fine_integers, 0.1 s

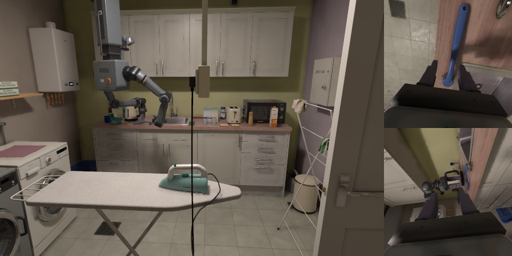R 422 -110 1038, 56 83 4, 3 3 -100, 50. L 531 167 993, 1 0 -100, 88 47 0, 50. Base. Camera -1396 -1759 1497, 82 52 -23, 54 -84 0
42240,-10977,103809,-14820,4500,-4779,5030,53104,16712,99349,16159,26888,48,4962,0,0,0

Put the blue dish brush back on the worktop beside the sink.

42222,-11000,103808,-14821,4504,-4783,5030,50891,15539,101649,16169,26918,22,4962,1,-1,0
